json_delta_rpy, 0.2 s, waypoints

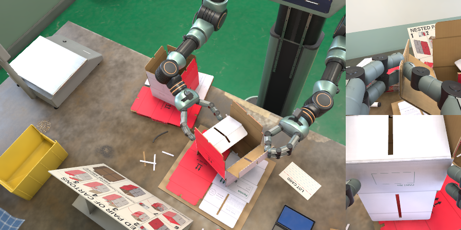R 500 -90 174, 32 84 -44, 93 -36 0, 104, tips 0 -61 146, 12 60 147, -12 60 147. L 512 143 258, 96 -26 4, -25 -95 -18, 0, tips 0 6 144, 12 -7 146, -12 -7 146. Base. Camera 943 203 1151, -37 -36 -85, -55 83 -12

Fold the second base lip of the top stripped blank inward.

{"right": {"position": {"x": -11.0, "y": 10.5, "z": 1.3}, "rotation": {"roll": 0.0, "pitch": -0.5, "yaw": -3.0}, "thumb": {"thumb_x": 0.0, "thumb_y": -0.3, "thumb_z": -0.1}, "index": {"index_x": 0.0, "index_y": 0.3, "index_z": 0.0}, "middle": {"middle_x": 0.0, "middle_y": 0.1, "middle_z": 0.2}}, "left": {"position": {"x": -1.5, "y": 0.2, "z": 0.7}, "rotation": {"roll": 0.0, "pitch": -0.1, "yaw": 0.0}, "thumb": {"thumb_x": 0.0, "thumb_y": -28.4, "thumb_z": -20.1}, "index": {"index_x": 0.0, "index_y": 24.9, "index_z": -13.9}, "middle": {"middle_x": 0.0, "middle_y": 24.8, "middle_z": -14.2}}}
